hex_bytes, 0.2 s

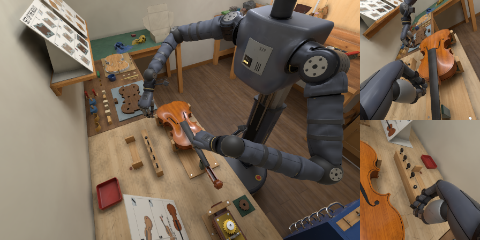R -205 682 684, 5 100 -8, -37 -6 -93, 1, tips 15 39 125, 24 56 125, 7 54 126, -10 41 58, -21 41 52. L 64 629 424, -9 98 19, 69 20 -70, 0, tips 15 -42 124, 24 -50 125, 6 -50 125, -10 -41 60, -22 -40 55. Base. Camera 1610, -4 73 68, 100 6 0

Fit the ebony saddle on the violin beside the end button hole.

86066D7C37DF877570FFF800800800800800800800800800800800800800800800800800800800800800FFF800800800800800800800800800800800800800800800800800800
